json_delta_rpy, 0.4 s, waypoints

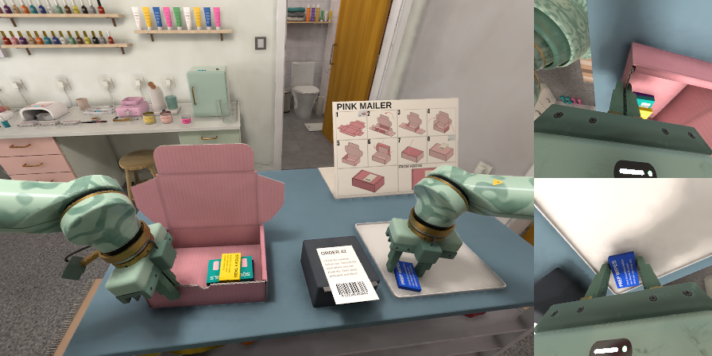R 469 -303 868, 0 -1 -100, -20 -98 1, 48. L 395 172 907, 2 -27 -96, 100 6 0, 2. Base. Head 0 35. Camera 163 0 1312, 83 0 -56, 0 -100 0

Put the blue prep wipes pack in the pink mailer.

{"right": {"position": {"x": 0.4, "y": 0.7, "z": 0.0}, "rotation": {"roll": 0.1, "pitch": 0.0, "yaw": 0.0}, "grip": 0.38}, "left": {"position": {"x": 0.0, "y": 0.0, "z": 0.3}, "rotation": {"roll": -0.2, "pitch": 0.0, "yaw": 0.0}, "grip": 0.00}}
